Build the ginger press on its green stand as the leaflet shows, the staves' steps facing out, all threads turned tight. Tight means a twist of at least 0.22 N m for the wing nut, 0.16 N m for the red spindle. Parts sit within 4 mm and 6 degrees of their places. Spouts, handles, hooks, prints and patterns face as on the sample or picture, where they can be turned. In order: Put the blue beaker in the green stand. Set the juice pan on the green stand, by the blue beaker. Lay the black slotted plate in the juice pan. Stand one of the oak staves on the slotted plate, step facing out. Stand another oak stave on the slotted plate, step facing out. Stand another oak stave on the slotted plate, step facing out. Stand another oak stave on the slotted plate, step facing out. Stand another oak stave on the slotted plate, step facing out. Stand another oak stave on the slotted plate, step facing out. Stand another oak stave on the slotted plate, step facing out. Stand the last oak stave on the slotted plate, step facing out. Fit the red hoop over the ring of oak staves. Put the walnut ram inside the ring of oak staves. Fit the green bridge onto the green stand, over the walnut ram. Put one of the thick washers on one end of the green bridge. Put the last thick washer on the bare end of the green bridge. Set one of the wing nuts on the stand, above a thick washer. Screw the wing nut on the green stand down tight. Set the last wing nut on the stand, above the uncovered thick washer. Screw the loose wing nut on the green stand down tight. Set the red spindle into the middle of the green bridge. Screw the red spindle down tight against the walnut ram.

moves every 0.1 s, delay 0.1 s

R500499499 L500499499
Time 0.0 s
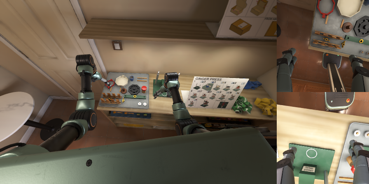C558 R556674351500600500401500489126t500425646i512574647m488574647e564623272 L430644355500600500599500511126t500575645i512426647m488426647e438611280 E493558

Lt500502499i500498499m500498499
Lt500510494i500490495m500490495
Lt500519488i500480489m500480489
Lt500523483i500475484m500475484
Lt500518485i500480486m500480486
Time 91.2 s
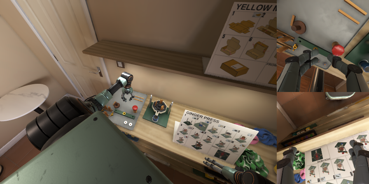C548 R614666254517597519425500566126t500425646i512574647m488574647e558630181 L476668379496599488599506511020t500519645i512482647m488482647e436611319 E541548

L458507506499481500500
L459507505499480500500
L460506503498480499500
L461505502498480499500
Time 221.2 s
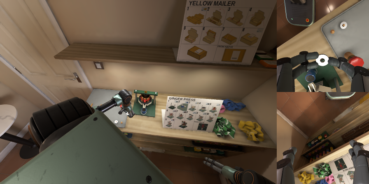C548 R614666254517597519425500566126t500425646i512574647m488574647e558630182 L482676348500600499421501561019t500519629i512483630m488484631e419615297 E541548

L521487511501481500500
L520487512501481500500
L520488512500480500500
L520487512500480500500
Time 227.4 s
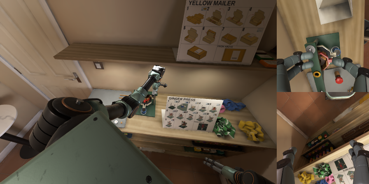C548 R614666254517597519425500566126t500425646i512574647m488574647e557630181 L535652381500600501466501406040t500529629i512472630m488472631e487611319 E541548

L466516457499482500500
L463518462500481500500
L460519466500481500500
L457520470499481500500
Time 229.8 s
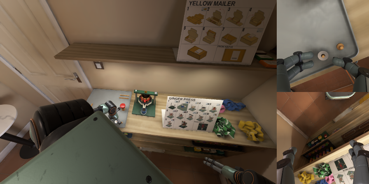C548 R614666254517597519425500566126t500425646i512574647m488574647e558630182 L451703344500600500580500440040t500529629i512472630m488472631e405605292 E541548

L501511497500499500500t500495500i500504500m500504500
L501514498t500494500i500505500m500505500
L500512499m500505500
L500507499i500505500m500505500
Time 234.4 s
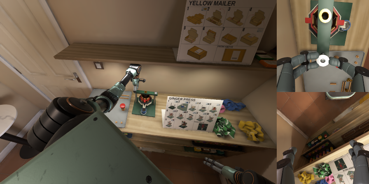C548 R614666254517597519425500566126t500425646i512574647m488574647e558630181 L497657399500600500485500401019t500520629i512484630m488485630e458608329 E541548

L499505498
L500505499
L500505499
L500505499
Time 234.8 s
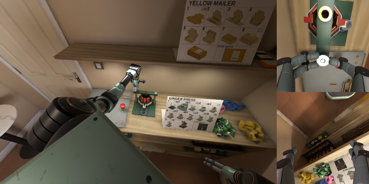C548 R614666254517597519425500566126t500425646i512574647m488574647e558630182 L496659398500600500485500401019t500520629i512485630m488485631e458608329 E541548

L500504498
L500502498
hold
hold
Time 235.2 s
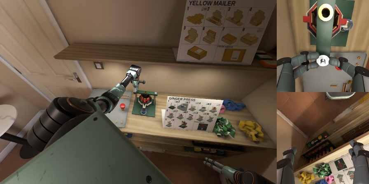C548 R614666254517597519425500566126t500425646i512574647m488574647e558630182 L497661399500600500485500401019t500520629i512485630m488485631e459609328 E541548

Lt500497499i500503499m500502499
Lt500499500i500501500m500501500
Lt500501500i500499500m500499500
Lt500503500i500498500m500497500
Lt500504500i500497500m500496500
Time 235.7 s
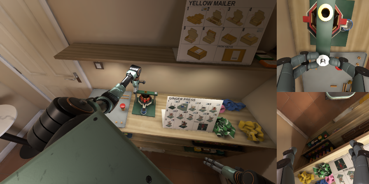C548 R614666254517597519425500566126t500425646i512574647m488574647e558630182 L497661399500600500485500401020t500521630i512484630m488484631e459609329 E541548

Lt500505499i500494499m500492500
Lt500504500i500491500m500490500
Lt500502500i500494500m500490500
Lm500492500
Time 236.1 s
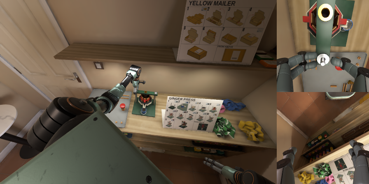C548 R614666254517597519425500566126t500425646i512574647m488574647e558630182 L497661399500600500485500401031t500526629i512478630m488478630e459609328 E541548

Lm500499500
L499496499m500502500
L499490499
L498484499500501500500t500499500m500500501
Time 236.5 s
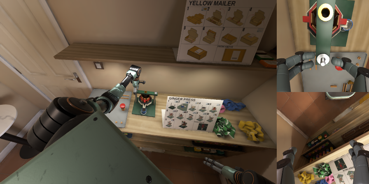C548 R614666254517597519425500566126t500425646i512574647m488574647e558630182 L497661398500600500485500401036t500527629i512475630m488473630e459609328 E541548

L495484500500502500500t500497499i500501500m500501500
L488488503500504500500t500499500i500500501m500500501
L476496507500508500500t500498499i500501500m500502499
L465503511500511500500t500497499i500503499m500504499
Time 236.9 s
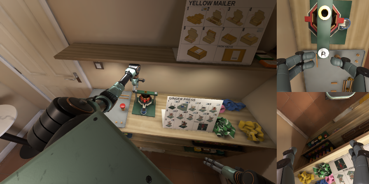C548 R614666254517597519425500566126t500425646i512574647m488574647e557630182 L494656399500600500482500402033t500525629i512476630m488474631e456607330 E541548

L454510513500515500500t500501500i500501500m500501500
L450514512500517500500t500501501m500501501
L449517505501519500500i500499501m500500501
L452518497501520500500
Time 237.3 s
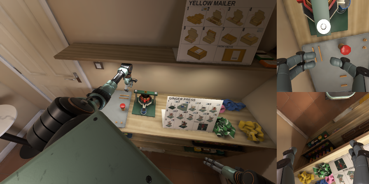C548 R614666254517597519425500566126t500425646i512574647m488574647e558630181 L477660404500600500463500407031t500525629i512477630m488476631e446604331 E541548

L456518488501520500500
L457519481500520500500
L461519474500520500500
L463519470500520500500
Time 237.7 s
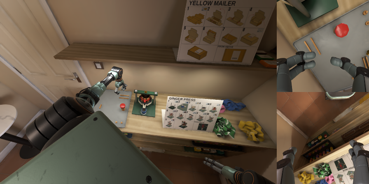C548 R614666254517597519425500566126t500425646i512574647m488574647e558630181 L459668401500600500438500422032t500525630i512476631m488476631e430602327 E541548

L465519467500520499500
L465520465500520499500
L466519465500519500500
L466520464500520500500
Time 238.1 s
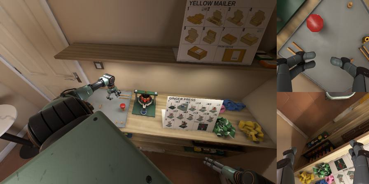C548 R614666254517597519425500566126t500425646i512574647m488574647e558630182 L444676389501600501418501442032t500525630i512476631m488476631e412595319 E541548

L467519465500520500500
L467520464500520500500
L469519465500520499500
L470519466499520499500
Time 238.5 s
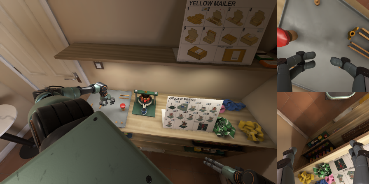C548 R614666254517597519425500566126t500425646i512574647m488574647e558630182 L430685375501600501405501468032t500525630i512476631m488476631e400583314 E541548

L470519466500520500500
L471519466500519500500
L475518470500516500500
L479519475500513500500
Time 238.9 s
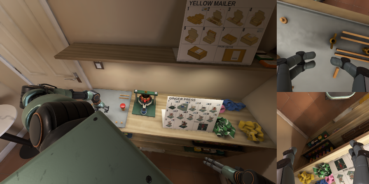C548 R614666254517597519425500566126t500425646i512574647m488574647e558630182 L418693361502600500400502496032t500525630i512476631m488476631e396576312 E541548

L487516485500509500500
L495513492
hold
L500501498500501501500
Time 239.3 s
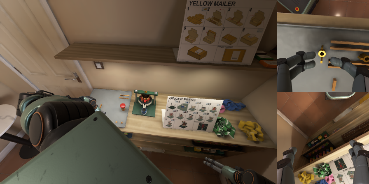C548 R614666254517597519425500566126t500425646i512574647m488574647e558630182 L412701355502600500400502510032t500525630i512476631m488476631e395581306 E541548

L500499499
L501499499500500500500
hold
hold
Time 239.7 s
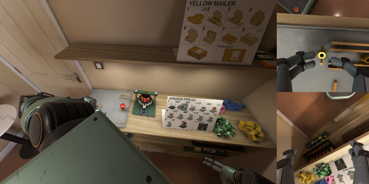C548 R614666254517597519425500566126t500425646i512574647m488574647e558630182 L412701354502600500401502511032t500525630i512476631m488476631e395583305 E541548

L499506499
L499513499t500495500i500504500m500505500
L500516498t500494500i500505500
L501513498i500505500m500505500
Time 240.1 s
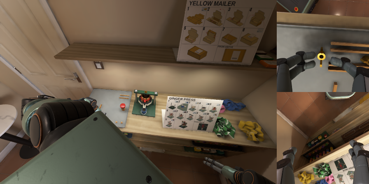C548 R614666254517597519425500566126t500425646i512574647m488574647e558630182 L412704354502600500401502510031t500524630i512477631m488477631e396587303 E541548

L500508498t500497500i500505500m500505500
Lt500498500i500505500m500505500
Lt500498500i500505500m500505500
Lt500497500i500505500m500506500
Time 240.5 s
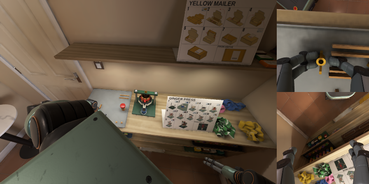C548 R614666254517597519425500566126t500425646i512574647m488574647e558630182 L412708354502600500401502510019t500519630i512483631m488483631e398592301 E541548

Lt500496500i500505500m500506500
Lt500496500i500505500m500506500
Lt500499499i500501499m500502499
Lt500496496i500504497m500504497
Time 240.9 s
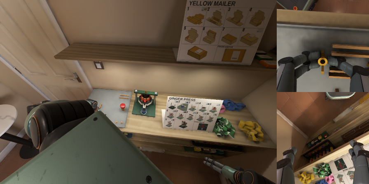C548 R614666254517597519425500566126t500425646i512574647m488574647e558630182 L412708354502600500401502510012t500517631i512487631m488488632e398592301 E541548

L501498499t500492494i500506496m500506495
L501493499t500491494i500507496m500507495
L502487500500499500500t500490495i500508496m500509495
L505484500500496500500t500491496
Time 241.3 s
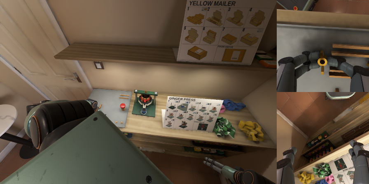C548 R614666254517597519425500566126t500425646i512574647m488574647e558630182 L412707354502600500401502510011t500516629i512488630m488488631e398591301 E541548

L511483500500492500500
L517483500500487500500
L521484501500484500500
L525484502500481500500
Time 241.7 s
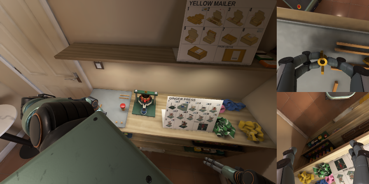C548 R614666254517597519425500566126t500425646i512574647m488574647e558630182 L416701355502600500400502499011t500516629i512488631m488488631e395584305 E541548

L525485502500480500500
L527486502500480500500
L528486502500480500500
L530485503500479500500
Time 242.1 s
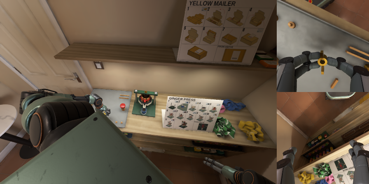C548 R614666254517597519425500566126t500425646i512574647m488574647e558630182 L426695356501600500404501472011t500516629i512488631m488488631e395580308 E541548

L531484504500479500500
L533484505500480499500
L535483505500480500500
L537482506500479500500
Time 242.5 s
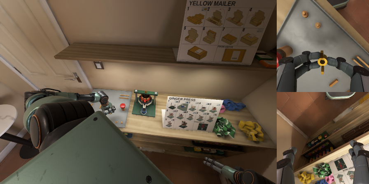C548 R614666254517597519425500566126t500425646i512574647m488574647e558630182 L439689358501600501416501446011t500516629i512488631m488488631e397582310 E541548

L538482506501479500500
L539481506501480500500
L540480506500480500500
L544479508500480500500
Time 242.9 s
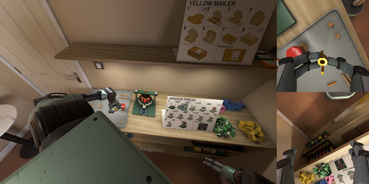C548 R614666254517597519425500566126t500425646i512574647m488574647e558630182 L454683361501600501435502424011t500516629i512488631m488488631e402591309 E541548

L544479508500480500500
L545478508500480500500
L544478509500480500500
L543480509501480500500
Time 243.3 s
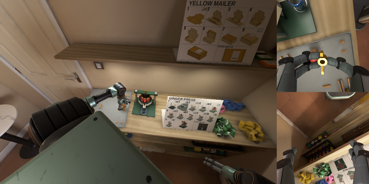C548 R614666254517597519425500566126t500425646i512574647m488574647e558630182 L472674365500600501459501409011t500516629i512488631m488488631e415606309 E541548

L541481509501480500500
L541481509500480500500
L540482510500480500500
L539484510500480500500
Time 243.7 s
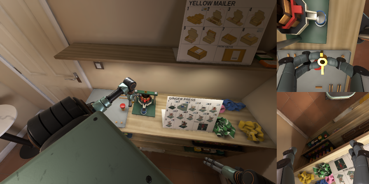C548 R614666254517597519425500566126t500425646i512574647m488574647e558630182 L490666369500600501487501401011t500516629i512488631m488488631e435617311 E541548

L538485510501480500500
L536485510501480500500
L535486510501480500500
L533488511500480500500
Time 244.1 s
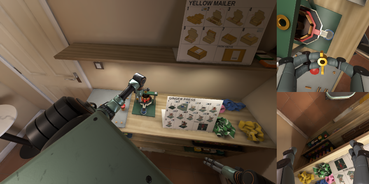C548 R614666254517597519425500566126t500425646i512574647m488574647e558630182 L506660374499600502516502401011t500516629i512488631m488488631e456620314 E541548

L532489511500480500500
L532489512500480500500
L531490512501480500500
L530491512501480500500
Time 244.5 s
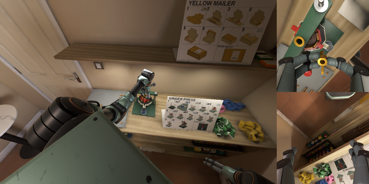C548 R614666254517597519425500566126t500425646i512574647m488574647e557630182 L519656379499600501544501410011t500516629i512488631m488488631e472617317 E541548

L530492512501480500500
L530493513500480500500
L529494514501480499500
L524497513501483499500
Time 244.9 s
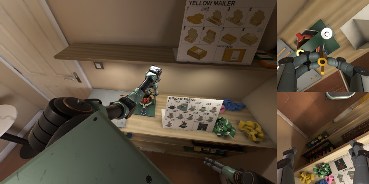C548 R614666254517597519425500566126t500425646i512574647m488574647e557630182 L532653384498600501568502426011t500516629i512488631m488488631e486610321 E541548

L520500511500486500500
L513503510500491500500t500492497i500509495m500510494
L508504508501495500500
L503503504501498499500
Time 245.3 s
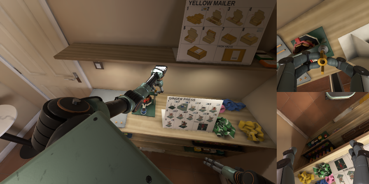C548 R614666254517597519425500566126t500425646i512574647m488574647e557630181 L541653390498600500581502442011t500516629i512488631m488488631e494601326 E541548

hold
hold
L498499498500500500500
hold
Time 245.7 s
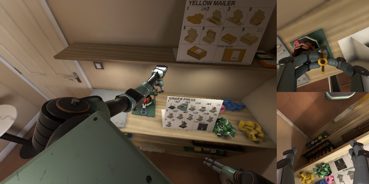C548 R614666254517597519425500566126t500425646i512574647m488574647e557630181 L542654391498600501582502443011t500516629i512488631m488489631e495599326 E541548

L499499499502500502500
L500499500503500504500
L500500500503500503500
L499501500
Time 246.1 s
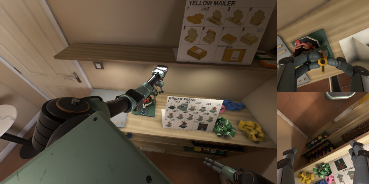C548 R614666254517597519425500566126t500425646i512574647m488574647e557630181 L542655391496600503582505444011t500516629i512488631m488489631e496600326 E541548

L498503499
L499504498
L499505499
L499505499
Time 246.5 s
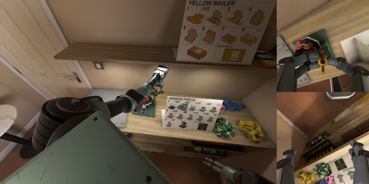C548 R614666254517597519425500566126t500425646i512574647m488574647e557630181 L542656391495600504582507444011t500516629i512488631m488489631e496600325 E541548

L499504499
L499504499
hold
hold
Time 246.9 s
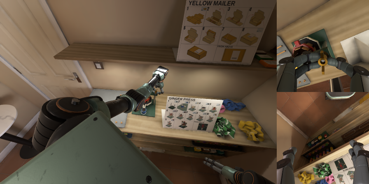C548 R614666254517597519425500566126t500425646i512574647m488574647e557630182 L542658392495600504582507444011t500516629i512489630m488489631e496600325 E541548

hold
L499501499500518500500
L499501499500537500500
L499501499500547500500
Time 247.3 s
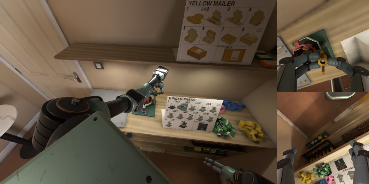C548 R614666254517597519425500566126t500425646i512574647m488574647e557630182 L542658392495600505578507437011t500516629i512489630m488489631e496600325 E541548

L500501499500548500500
L500501499500547500500
L500501499500548500500
L499501499500548501500
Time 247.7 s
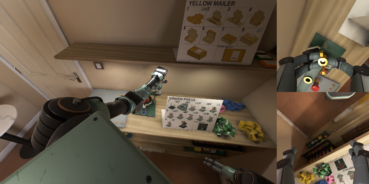C548 R614666254517597519425500566126t500425646i512574647m488574647e558630182 L542658392499600507522507403011t500516629i512489630m488489631e494603324 E541548

L499501499500549501500
L499501499500548500500
L500501499499545500500t500493497i500506497m500507496
L500501499500530500500t500498499i500502499m500502499
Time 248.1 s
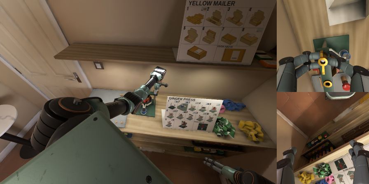C548 R614666254517597519425500566126t500425646i512574647m488574647e557630182 L542658392503600506458507410011t500516629i512489630m488489631e492604324 E541548

Lt500501500i500499500m500499500
Lt500502500i500498500m500497500
Lt500504500i500496500m500496500
L499500499t500504500i500495500m500495500
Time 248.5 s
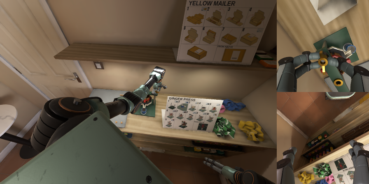C548 R614666254517597519425500566126t500425646i512574647m488574647e558630182 L542659392505600505436507424013t500518630i512488630m488488631e492604325 E541548

Lt500512500i500487500m500487500
Lt500516503i500480504m500480504
Lt500517510i500478511m500477511
Lt500513510
